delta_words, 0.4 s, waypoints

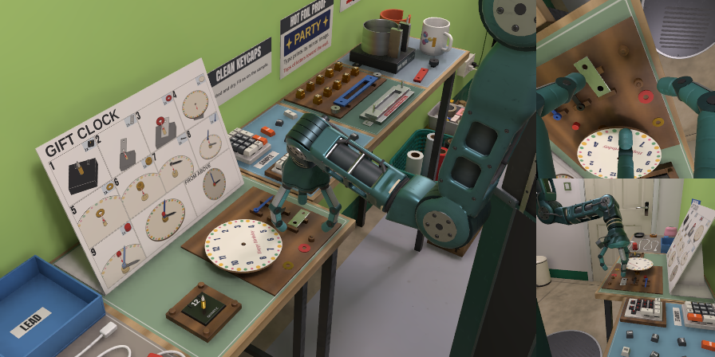R 68 800 965, 0 100 0, -1 0 -100, 86, tips 0 -58 153, 42 24 152, -42 24 152. Base. Camera 852, 0 59 81, 100 0 0

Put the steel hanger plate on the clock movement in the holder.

R down 5 away 24 cw 10 close 34t500517496i483490484m517490484 B500500500
